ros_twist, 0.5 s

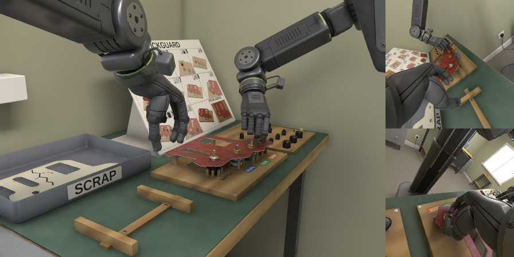R 462 -123 30, -5 4 -100, -81 59 7, 4, tips 15 27 90, 16 50 91, 5 37 60, -8 34 53, -18 33 49. L 384 179 108, 0 0 -100, -38 92 0, 40, tips 13 -13 104, 20 -66 105, 6 -65 105, -8 -34 56, -18 -33 50. Base. Camera -68 461 273, 78 -57 -26, -59 -81 1

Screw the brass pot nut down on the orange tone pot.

right_twist: {linear: {x: 0.003, y: -0.006, z: 0.000}, angular: {x: 0.01, y: -0.01, z: -1.73}}
right_gripper: {position: 0.000}
right_thumb: {thumb_x: -0.001, thumb_y: -0.005, thumb_z: 0.002}
right_index: {index_x: -0.001, index_y: 0.005, index_z: 0.003}
right_middle: {middle_x: 0.000, middle_y: 0.001, middle_z: -0.003}
right_ring: {ring_x: 0.000, ring_y: 0.000, ring_z: -0.005}
right_little: {little_x: -0.001, little_y: 0.000, little_z: -0.004}
left_twist: {linear: {x: -0.001, y: -0.002, z: 0.000}, angular: {x: 0.00, y: 0.00, z: 0.00}}
left_gripper: {position: 0.039}
left_thumb: {thumb_x: 0.000, thumb_y: 0.000, thumb_z: 0.000}
left_index: {index_x: 0.000, index_y: 0.000, index_z: 0.000}
left_middle: {middle_x: 0.000, middle_y: 0.000, middle_z: 0.000}
left_ring: {ring_x: 0.000, ring_y: 0.000, ring_z: 0.000}
left_little: {little_x: 0.000, little_y: 0.000, little_z: 0.000}
cmd_vel: {linear: {x: 0.000, y: 0.000}, angular: {z: 0.000}}
